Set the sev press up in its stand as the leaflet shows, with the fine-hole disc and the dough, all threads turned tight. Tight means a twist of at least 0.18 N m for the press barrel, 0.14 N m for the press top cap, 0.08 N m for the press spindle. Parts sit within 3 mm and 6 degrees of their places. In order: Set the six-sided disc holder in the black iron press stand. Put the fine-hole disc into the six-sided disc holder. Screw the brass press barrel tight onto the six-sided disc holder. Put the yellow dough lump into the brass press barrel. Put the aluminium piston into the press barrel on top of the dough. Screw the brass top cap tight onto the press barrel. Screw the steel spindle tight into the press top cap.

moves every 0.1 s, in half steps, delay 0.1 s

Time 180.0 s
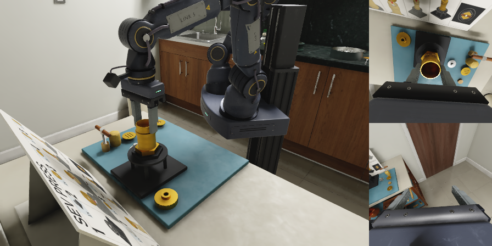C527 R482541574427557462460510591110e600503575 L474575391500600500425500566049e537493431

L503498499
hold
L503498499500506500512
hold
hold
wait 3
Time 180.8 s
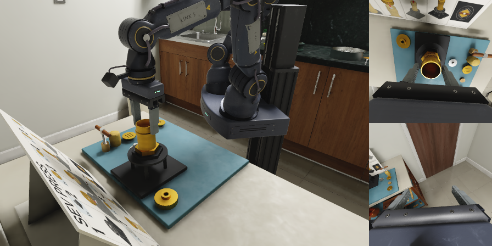C527 R482541574427557462460510591110e600503575 L474575390500600500427500569061e537493431

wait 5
L499500502
hold
hold
hold
L502482501
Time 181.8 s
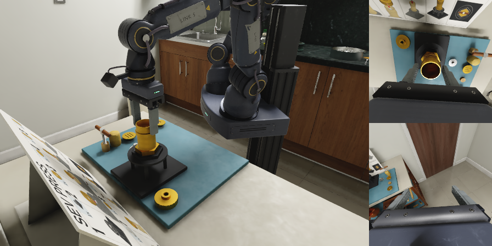C527 R482541574427557462460510591110e600503575 L474576391500600500428500569061e537493431

L501466503
L496454509497500501500
L484458519496500503500
L465474538494502508500
L447496556489502513500
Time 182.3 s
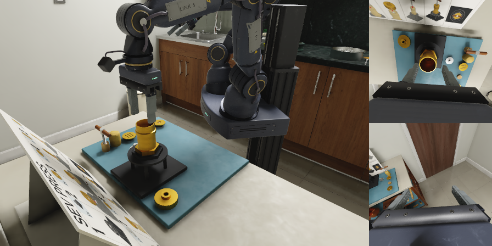C527 R482541574427557462460510591110e600503575 L470567394497600498428499569061e539492433

L430522572482504518500
L421538581478504522500
L417550586476504526500e477494529
L421556581476504526500
L429558574477504524500
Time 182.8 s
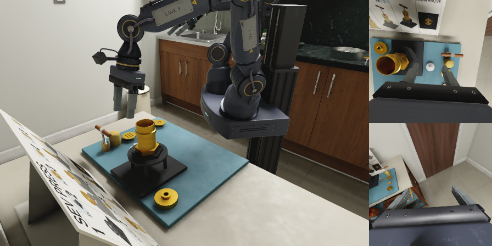C527 R482541574427557462460510591110e600503575 L450577414479596480430500572061e534490439

L438556565481504520500
L453548550488504514500
L466542537494502508500
L481532520
L493522510
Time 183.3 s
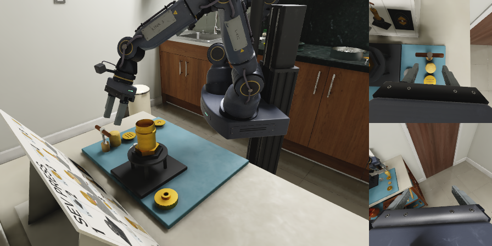C527 R482541574427557462460510591110e600503575 L439589426468590471432500573061e523493445

L499510502
L502504501
hold
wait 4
L503498499
hold
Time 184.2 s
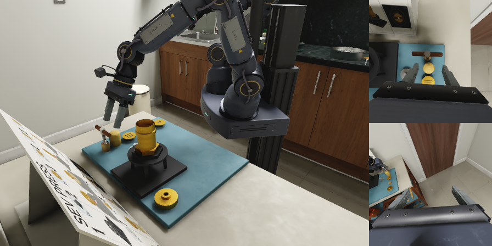C527 R482541574427557462460510591110e600503575 L439591426468590471432500573061e522493445

hold
hold
L503512499
L504526497
L506542496
L505544498
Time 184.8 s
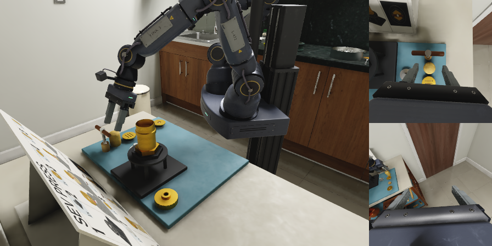C527 R482541574427557462460510591110e600503575 L439596425468590471432500573061e519494445

L503538499
L503524499500500500471
L503512499
L502504501
hold
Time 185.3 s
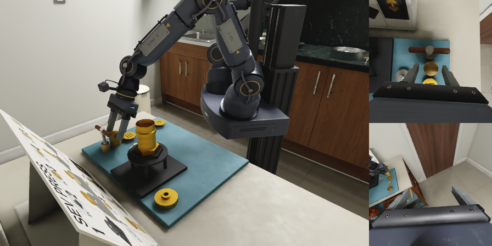C527 R482541574427557462460510591110e600503575 L440602425469590471432500573046e516496445

L500500500
hold
hold
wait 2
L503482499
L504462496
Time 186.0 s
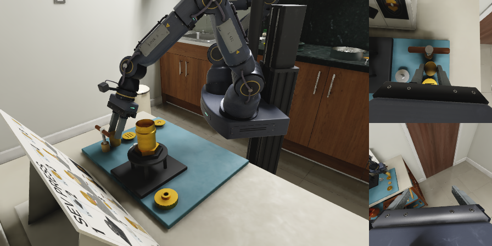C527 R482541574427557462460510591110e600503575 L440602425469590471432500573033e517496445

L518436482500498500500
L535418466500496500500
L549404451500494500500
L560396438500492500500
L565400434500490500500
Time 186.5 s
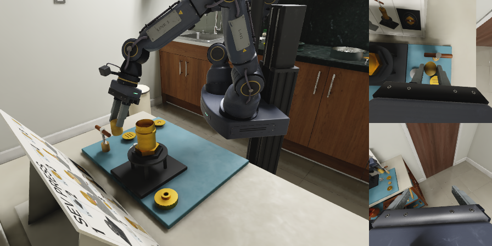C527 R482541574427557462460510591110e600503575 L447583417469590470430500571033e535489441

L569400429500490500500
L569408429500490500500
L569414429498490499500
L565430432498492499500
L557452439500494500500
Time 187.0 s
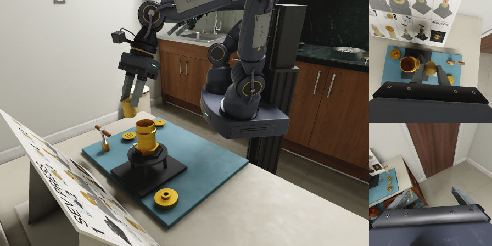C527 R482541574427557462460510591110e600503575 L465559399472590467424500565033e555486440

L546486454500496500500
L534512463
L518524482
L507520495
L502514501
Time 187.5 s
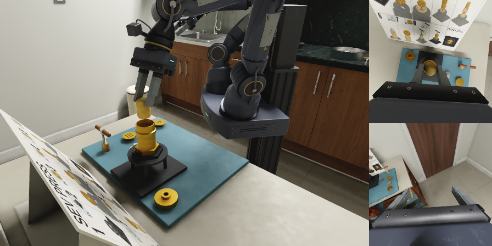C527 R482541574427557462460510591110e600503575 L474559390473590467422500563033e559486440

hold
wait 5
L499500502
hold
hold
hold
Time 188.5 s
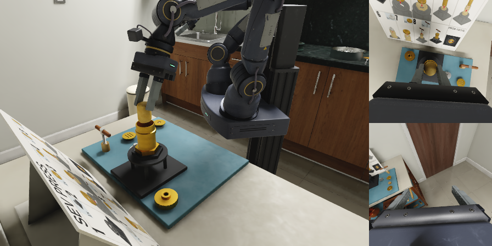C527 R482541574427557462460510591110e600503575 L473560390473590466422500563033e559486440

L498500504
L498504504
L498514504
L501524503
L502532501
L500532500
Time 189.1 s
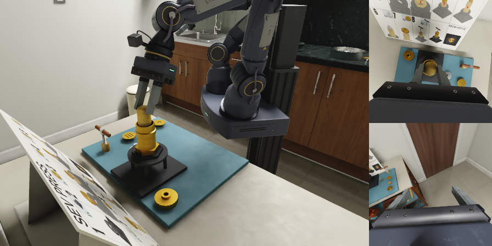C527 R482541574427557462460510591110e600503575 L473565391473590466422500563033e557486440

L500526500
L502516501
L502506501
hold
hold
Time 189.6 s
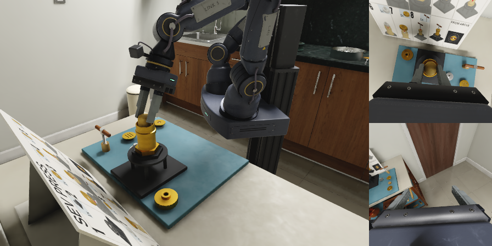C527 R482541574427557462460510591110e600503575 L473569390473590466422500563033e556487439

L501500503500500500517
hold
L500498500
hold
hold
hold
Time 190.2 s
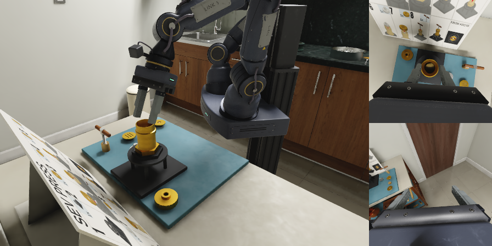C527 R482541574427557462460510591110e600503575 L473569390473590466422500563050e556487439

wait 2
L501486503
L500470504
L492460516504496500500
L483462529508492497488
L471482548516484495500
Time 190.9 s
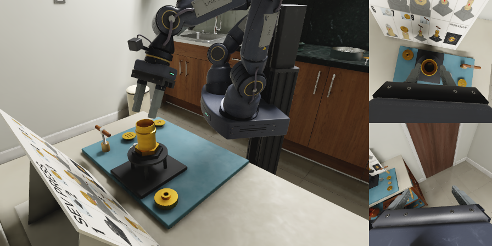C527 R482541574427557462460510591110e600503575 L472563392473591468421499562050e556486440

L465510561521476493500
L461542570527470491500
L461564572530466488500
L467584566531462487500
L475590555528462485500e412522501
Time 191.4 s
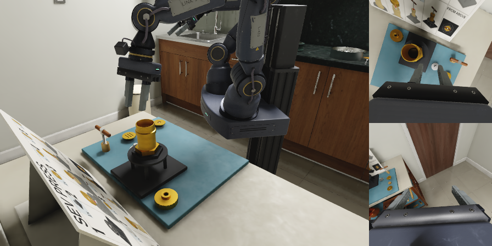C527 R482541574427557462460510591110e600503575 L463571409487598484408495540038e539489439

L482594540525466486500e417526501
L488584528520472488500
L496574516513482491500
L500556509506492496500
L503538504
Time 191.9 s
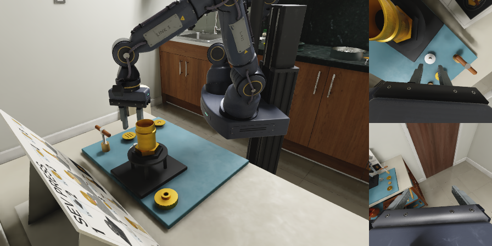C527 R482541574427557462460510591110e600503575 L459593416500600500401500516038e523495437

L500520500
L500508500
L502504501500500500500
L502500501
hold
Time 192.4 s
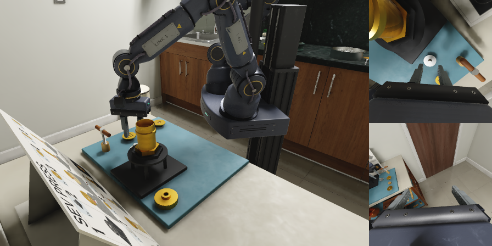C527 R482541574427557462460510591110e600503575 L459598417500600500401500515038e521496437

hold
hold
hold
L503498499
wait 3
L502510501
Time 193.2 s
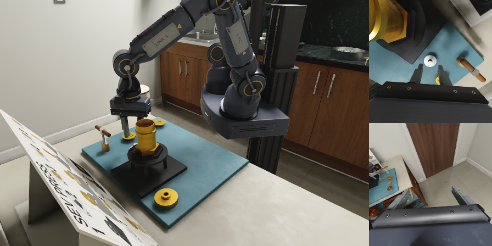C527 R482541574427557462460510591110e600503575 L459598416500600500401500515038e522496437

L503522499
L504532497
L503534499
L502530501
L502518501500500500471
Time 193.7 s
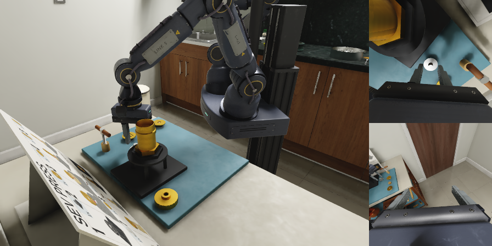C527 R482541574427557462460510591110e600503575 L459605416500600500401500515038e518499436

L503510499
L502504501
hold
hold
hold
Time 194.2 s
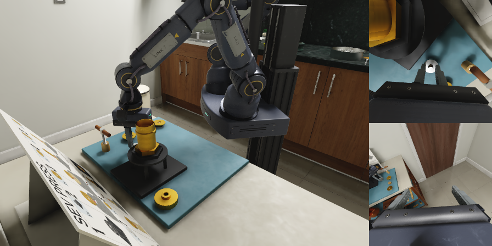C527 R482541574427557462460510591110e600503575 L459606416500600500401500515013e518499436

hold
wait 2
L502484501
L503464499500496500500
L501436498499482502500
L503416495500462500500
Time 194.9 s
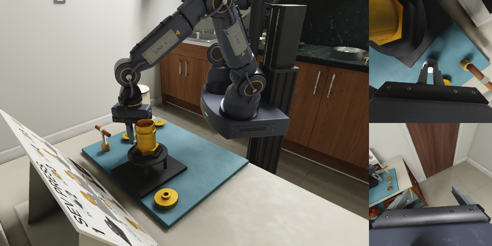C527 R482541574427557462460510591110e600503575 L460600416500600500401500510013e521497436

L506402492500436500500
L509396487500414500500
L515400479500404500500
L518404469500402500500
L524412456500400500500
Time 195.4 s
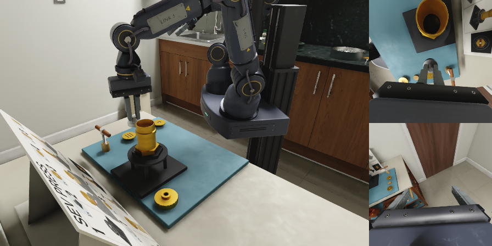C527 R482541574427557462460510591110e600503575 L462575411500600500419500442013e530491441

L531422446500402500500
L538440434500408500500
L540462429500420500500
L537486436500446500500
L530504450500472500500e494504495
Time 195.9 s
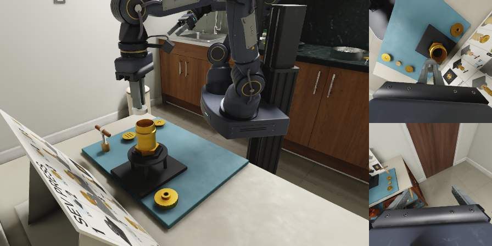C527 R482541574427557462460510591110e600503575 L471562395500600500479500402013e534490440

L517514471500490500500
L506516487
L502510496498500499500
L502504501
hold
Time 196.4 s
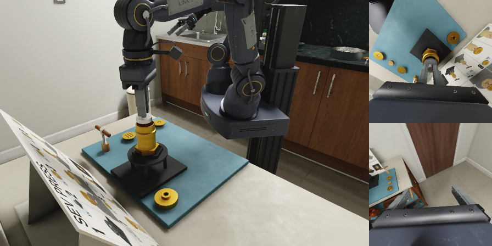C527 R482541574427557462460510591110e600503575 L473565391500600500483500401013e533491439

hold
L502500501
hold
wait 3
L503502499
L503508499
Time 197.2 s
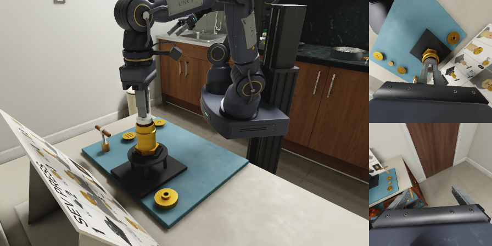C527 R482541574427557462460510591110e600503575 L474565391500600500483500401013e533491439

L502514501
L501522503
L502528501
L502530501
L502528501
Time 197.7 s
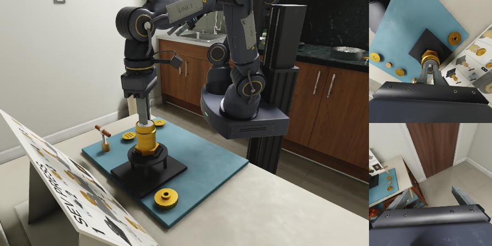C527 R482541574427557462460510591110e600503575 L474571391500600500483500401013e532491439

L501522503
L501514503
L500506500
hold
hold
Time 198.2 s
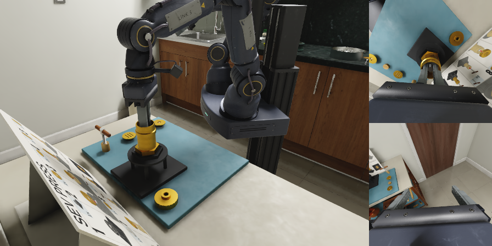C527 R482541574427557462460510591110e600503575 L474575391500600500483500401013e531492438

hold
L502498501500500500510
L502498501500500500503
L502492501
L501480503
L501470503
L500470500
L502476501500500500540
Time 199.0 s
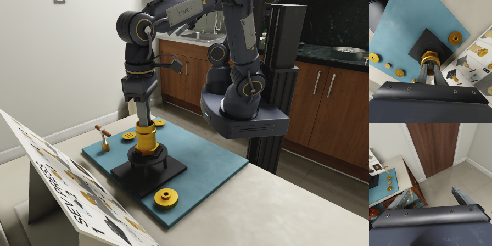C527 R482541574427557462460510591110e600503575 L474571391500600500483500401016e532491439

L501486503500500500540
L501492503500500500540
L500496500500500500540
L500498500500500500540
L502500501500500500540
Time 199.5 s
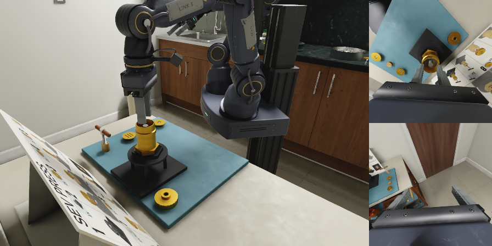C527 R482541574427557462460510591110e600503575 L474569391500600500483500401047e532491439

L502500501500500500535
hold
hold
hold
L504484496500496500500
L506472487500488500500
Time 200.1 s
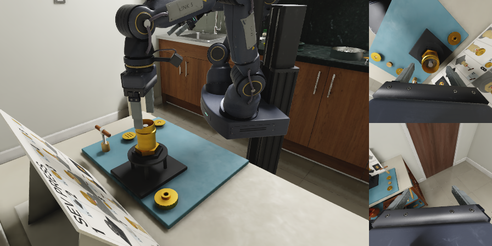C527 R482541574427557462460510591110e600503575 L474569391500600500483500401082e533491439

L516468468499462502500
L524476452499434502500
L529486447500414500500
L527498451500404500500
L525510454500400500500
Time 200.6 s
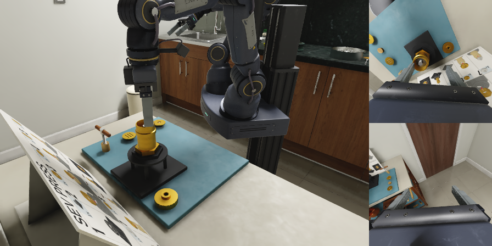C527 R482541574427557462460510591110e600503575 L479563381500600500533500406082e531492437

L522516455500398500500
L521524459500400500500e467516495
L519530462500398500500e466516496
L518536469500400500500e467518495
L517540471498400499500
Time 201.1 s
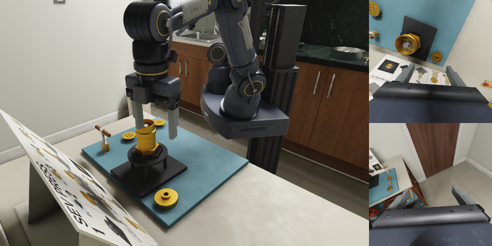C527 R482541574427557462460510591110e600503575 L484569370500600500595500467082e523496435

L514544476498400499500
L513546479499398502500
L511548483499398502500
L508550484500398500500
L505554489500398500500
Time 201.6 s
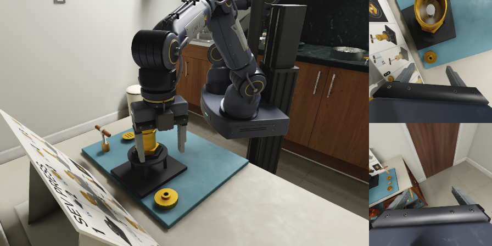C527 R482541574427557462460510591110e600503575 L487581364500600500584500554082e515502434

L504560491498404499500
L504560496498428499500e462532499
L505556498500456500500e470528498
L503540499499480502500
L502524501
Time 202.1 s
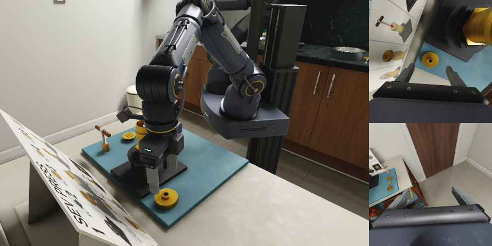C527 R482541574427557462460510591110e600503575 L488596362501600500536500593082e506509433

L501510503
L501504503500500500500
hold
hold
hold
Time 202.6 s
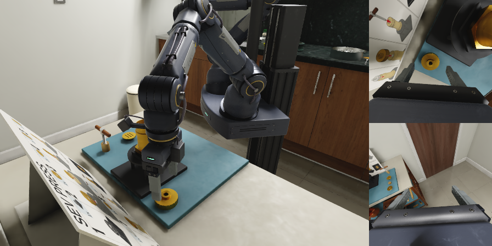C527 R482541574427557462460510591110e600503575 L488599362500600500535500594082e506510432

L500512500
L500528500
L502542501
L501546503
L501540503
L502526501500500500463
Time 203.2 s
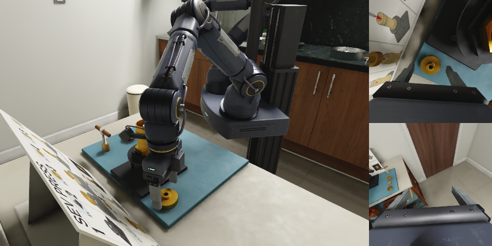C527 R482541574427557462460510591110e600503575 L488608362500600500535500594082e504514430

L502510501
L501504503
hold
hold
hold
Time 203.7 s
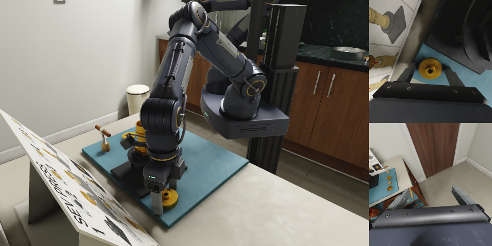C527 R482541574427557462460510591110e600503575 L488610362500600500535500594062e503515430

hold
hold
hold
L500482500
L500464500500498500500
L501436503500488500500
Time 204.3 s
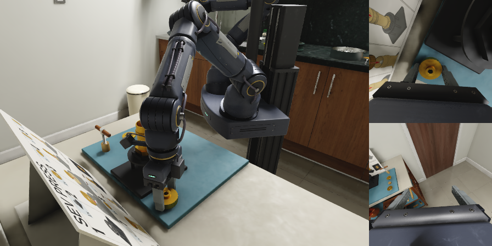C527 R482541574427557462460510591110e600503575 L488607362500600500535500594058e504513430

L499414506500472500500
L496392513500446500500
L491382522500424500500
L487384536500414500500e500470554
L481398546500416500500e496476556
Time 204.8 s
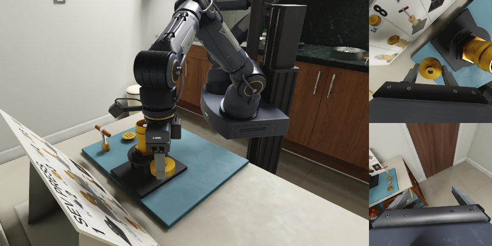C527 R482541574427557462460510591110e600503575 L486582366500600500485500599058e507505440

L473412558500418500500
L469426567500420500500
L465448574500430500500
L462468580501440498500
L469490570501460498500
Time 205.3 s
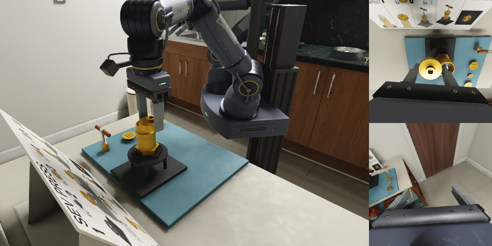C527 R482541574427557462460510591110e600503575 L477565383500600500428500570058e505501456

L475506555500478500500
L487514531
L496514513500498500500
L501510503
L502504501
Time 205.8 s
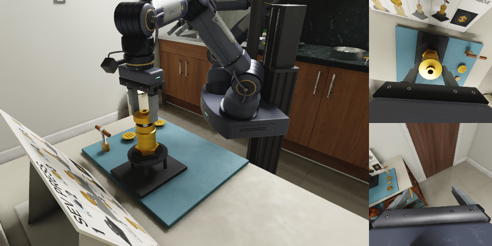C527 R482541574427557462460510591110e600503575 L474568391500600500422500562058e503501463

hold
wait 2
L501498498
L501500498
L501502498
L500506500
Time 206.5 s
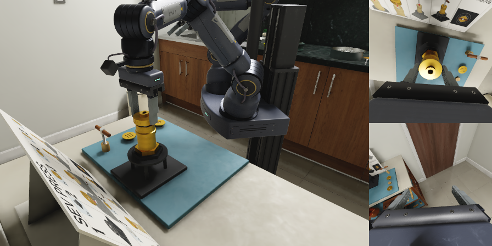C527 R482541574427557462460510591110e600503575 L474569391500600500422500562058e503501462

L500508500
L502510501
L502508501
L502508501
L502506501
